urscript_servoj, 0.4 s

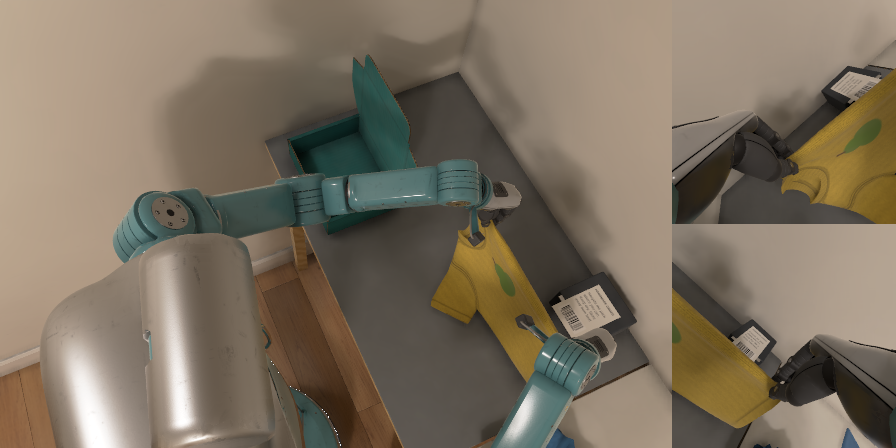R joints 56 12 -35 79 18 -84 31, 629 -136 200, 0 0 -100, 100 0 0, 0, tips 15 36 126, 22 50 126, 3 48 126. L joints 55 13 -33 81 18 -85 30, 629 154 200, 0 0 -100, -100 -1 0, 0, tips 15 -37 125, 21 -52 126, 5 -51 126. Torso joints 345. Base. Camera 149 -199 1254, 17 40 -90, 92 -40 0
servoj([0.9839, 0.2060, -0.6100, 1.3851, 0.3065, -1.4743, 0.5410]) # right
rq_move(255) # right
set_thumb([0.015, 0.036, 0.126]) # right
set_index([0.022, 0.050, 0.126]) # right
set_middle([0.003, 0.048, 0.126]) # right
servoj([0.9652, 0.2315, -0.5750, 1.4062, 0.3095, -1.4762, 0.5168]) # left
rq_move(255) # left
set_thumb([0.015, -0.037, 0.125]) # left
set_index([0.021, -0.052, 0.126]) # left
set_middle([0.005, -0.051, 0.126]) # left
set_torso([0.345])
set_base([0.000, 0.000, 0.0000])

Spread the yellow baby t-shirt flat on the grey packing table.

servoj([1.0701, 0.1813, -0.5913, 1.3829, 0.3285, -1.5661, 0.5280]) # right
rq_move(254) # right
set_thumb([0.019, 0.072, 0.108]) # right
set_index([0.018, 0.028, 0.115]) # right
set_middle([0.005, 0.036, 0.118]) # right
servoj([1.0472, 0.2306, -0.5468, 1.4137, 0.3445, -1.5669, 0.4903]) # left
set_thumb([0.019, -0.072, 0.109]) # left
set_index([0.019, -0.031, 0.115]) # left
set_middle([0.005, -0.038, 0.119]) # left
set_base([0.000, 0.000, -0.0002])
